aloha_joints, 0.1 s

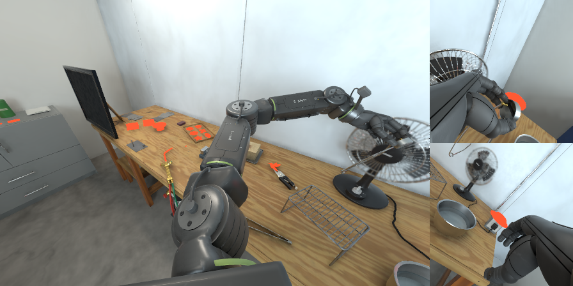R joints 55 65 -48 120 73 -48 11, 526 -180 1019, 26 22 -94, 72 60 34, 46, tips 13 10 105, 18 68 105, 3 69 105, -11 69 102, -23 71 92. L joints 118 69 -112 73 -31 48 -165, 609 360 1169, 13 -87 -48, -99 -14 0, 26, tips 13 -18 104, 20 -58 105, 6 -56 105, -9 -36 47, -18 -35 43. Torso joints 692. Base. Head 83 33. Camera 69 89 1382, 10 83 -54, 99 -12 -1
[2.067, 1.210, -1.959, 1.276, -0.537, 0.837, -2.879, 0.32, 0.013, -0.018, 0.104, 0.020, -0.058, 0.105, 0.006, -0.056, 0.105, -0.009, -0.036, 0.047, -0.018, -0.035, 0.043, 0.957, 1.137, -0.835, 2.093, 1.269, -0.845, 0.192, 0.57, 0.013, 0.010, 0.105, 0.018, 0.068, 0.105, 0.003, 0.069, 0.105, -0.011, 0.069, 0.102, -0.023, 0.071, 0.092, 0.692, 0.000, 0.000, 0.000, 1.450, 0.575]

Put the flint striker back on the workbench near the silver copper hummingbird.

[2.078, 1.222, -1.961, 1.291, -0.546, 0.836, -2.873, 0.13, 0.015, -0.045, 0.095, 0.018, -0.040, 0.099, 0.005, -0.045, 0.101, -0.009, -0.036, 0.047, -0.018, -0.034, 0.044, 0.955, 1.145, -0.832, 2.106, 1.266, -0.844, 0.200, 0.57, 0.012, 0.009, 0.104, 0.018, 0.068, 0.105, 0.003, 0.069, 0.106, -0.010, 0.069, 0.102, -0.023, 0.071, 0.092, 0.692, 0.027, -0.003, 0.003, 1.450, 0.575]
